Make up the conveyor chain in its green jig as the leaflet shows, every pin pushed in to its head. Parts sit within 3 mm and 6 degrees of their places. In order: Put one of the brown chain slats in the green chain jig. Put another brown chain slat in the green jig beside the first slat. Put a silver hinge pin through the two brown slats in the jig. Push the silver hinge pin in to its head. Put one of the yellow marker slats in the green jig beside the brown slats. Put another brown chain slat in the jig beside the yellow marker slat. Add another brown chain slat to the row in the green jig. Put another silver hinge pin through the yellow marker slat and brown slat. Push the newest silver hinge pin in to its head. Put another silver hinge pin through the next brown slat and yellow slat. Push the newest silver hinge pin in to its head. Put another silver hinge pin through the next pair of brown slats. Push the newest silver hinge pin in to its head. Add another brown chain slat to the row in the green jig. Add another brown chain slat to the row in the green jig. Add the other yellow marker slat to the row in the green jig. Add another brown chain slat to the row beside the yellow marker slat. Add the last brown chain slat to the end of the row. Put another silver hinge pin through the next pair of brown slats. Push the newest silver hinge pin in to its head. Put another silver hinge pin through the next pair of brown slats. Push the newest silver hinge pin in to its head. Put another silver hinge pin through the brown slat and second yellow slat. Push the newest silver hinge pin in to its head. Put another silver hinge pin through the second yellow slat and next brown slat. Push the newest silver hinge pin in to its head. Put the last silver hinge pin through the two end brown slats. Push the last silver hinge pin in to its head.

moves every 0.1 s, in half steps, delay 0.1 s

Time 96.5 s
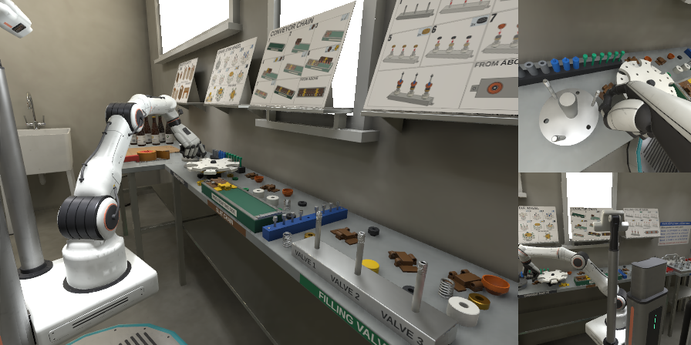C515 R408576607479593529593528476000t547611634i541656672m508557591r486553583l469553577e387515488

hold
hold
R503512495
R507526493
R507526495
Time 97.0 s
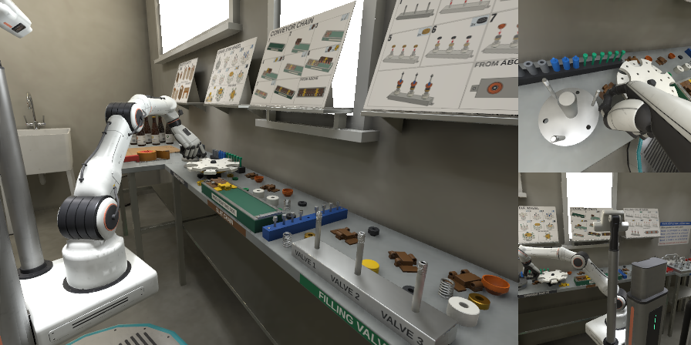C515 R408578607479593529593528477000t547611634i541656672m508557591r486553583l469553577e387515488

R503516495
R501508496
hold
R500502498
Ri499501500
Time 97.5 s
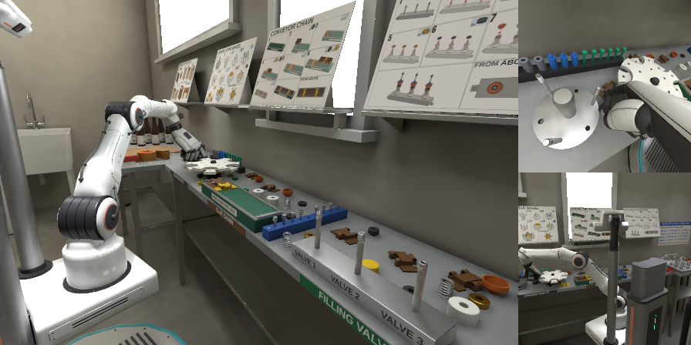C515 R409581607480593529593528477000t547611634i541655672m508557591r486553583l469553577e387514487

hold
R497502496
R493502495
R489502494
R484502493
R478502492i498498501
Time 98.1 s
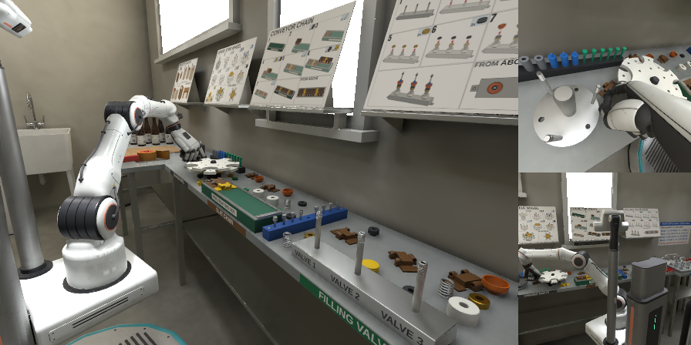C515 R408581607480593529593527477000t547611634i542658672m508557591r486553583l469553577e387514487

R472500489
R469500487i498496502
R470502489
R470502489
R469502487i499497501
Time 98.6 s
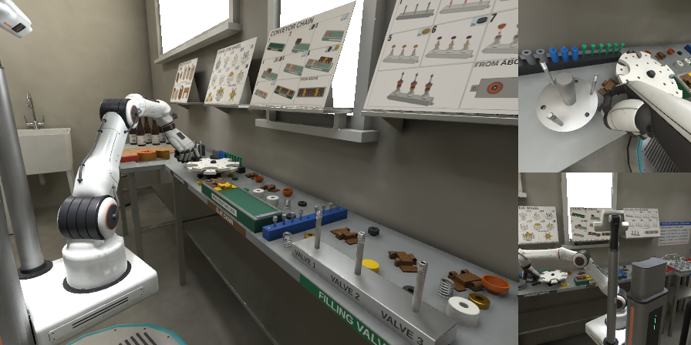C515 R401581605480593530593527477000t547611634i541657672m508557591r486553583l469553577e384512485

R469500487i499497501
R472498489i500499500
R472498489i501501499
R472498489i501502499
R472496489
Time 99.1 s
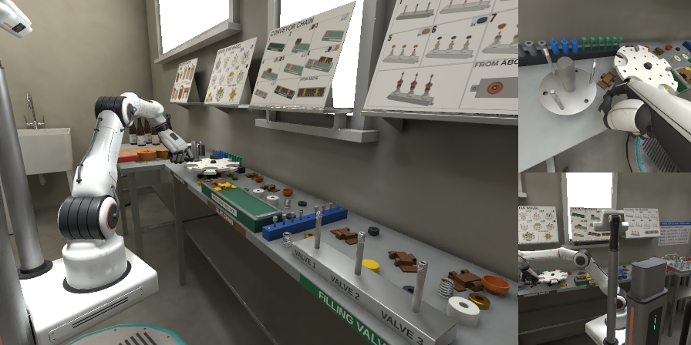C515 R393582602479593529593528477000t547611634i540654673m508557591r486553583l469553577e382510483

R472496489
R472498489
R472498489
R472498489
R472498489
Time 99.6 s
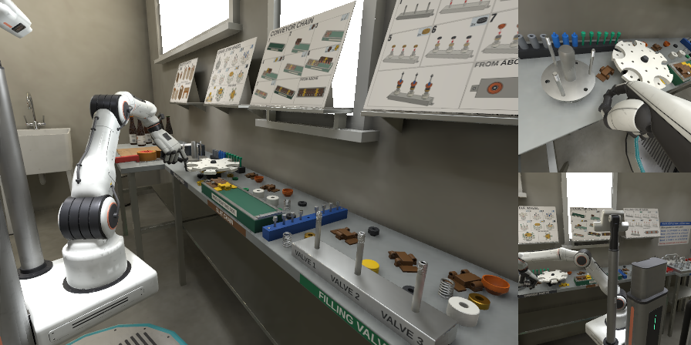C515 R385582600479593529593528477000t547611634i541656672m508557591r486553583l469553577e379509481

R471498487
R469498487
R472498489
R472498491
R474496490
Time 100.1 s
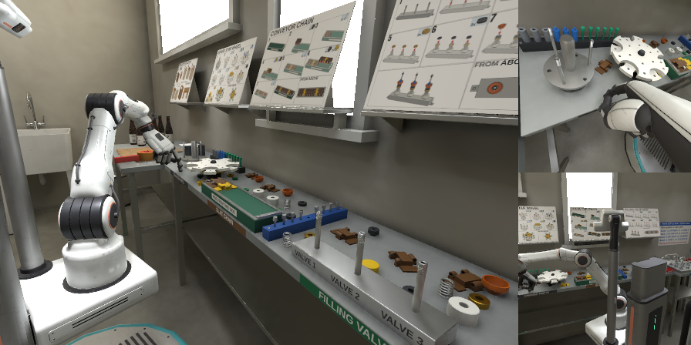C515 R377582597479593529593528477000t547611634i541656672m508557591r486553583l469553577e376508479

R478498490
R489498494
hold
R500498498
hold
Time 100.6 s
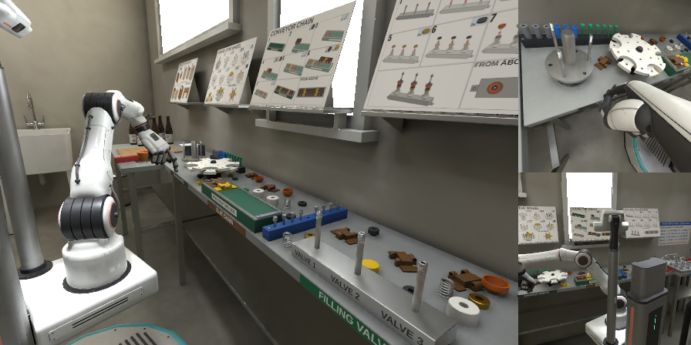C515 R373582596479593529593528477000t547611634i541656672m508557591r486553583l469553577e375508478

R500494498
R502480498
R502462498498498500500
R501448496496486499500
R501444492493472497500
R500450490489454498500
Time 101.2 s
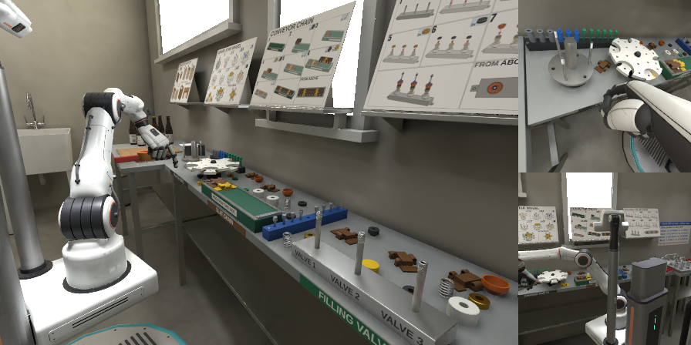C515 R373575596478594527594527480000t547611634i541656672m508557591r486553583l469553577e375507478

R500456488487438496500
R500466488486432492500
R497476484488430490500
R495484485488428490500
R495486485490428488500
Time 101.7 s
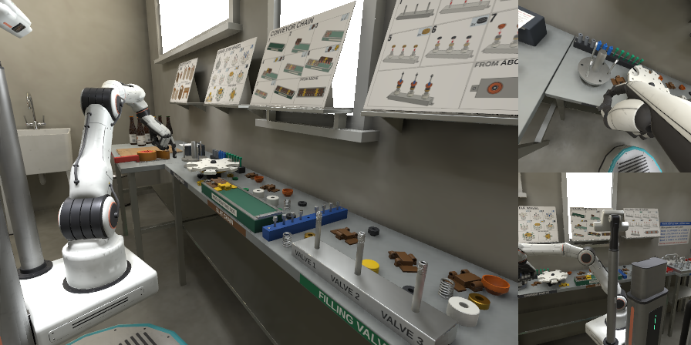C515 R372565592476597502593522530000t547611634i541656672m508557591r486553583l469553577e377504473

R495488483494430487500
R493490481496434487500
R493490483498442488500
R494494487500454490500
R496496489501468494500
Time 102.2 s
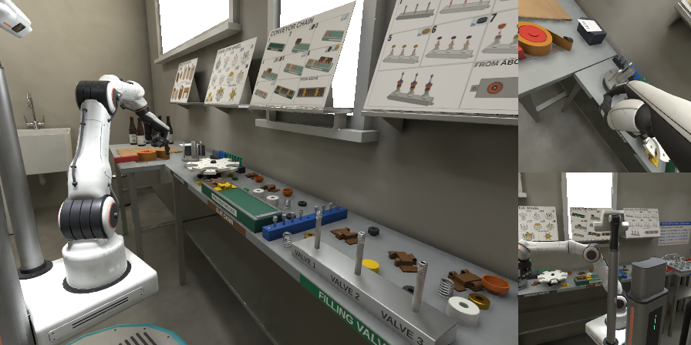C515 R372563587494598484560517578000t547611634i541656672m508557591r486553583l469553577e379499466

R499496492501480496500
R501498496502490498500
hold
hold
hold
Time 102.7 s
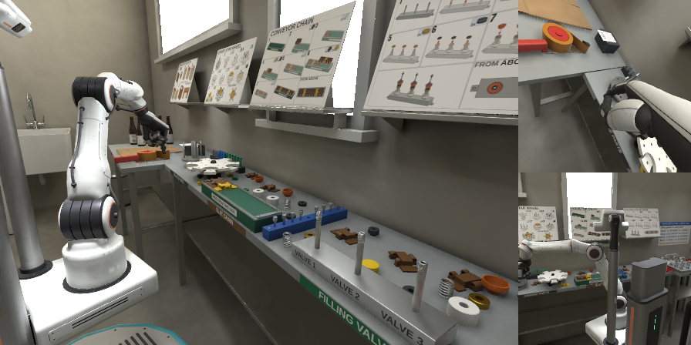C515 R372562585501599484545514588000t547611634i541656672m508557591r486553583l469553577e379497462

Rt499491511i497499501m500500501
Rt496461534i491497503m500501505r500501502l500500501
R499498496t488422544i486494504m501502510r500502505l501500502
Rt481401532i488493503m501502509r500503509l501501504
Rt481413509i490494501m501502508l502501503
Rt486447496m500503506l501500502
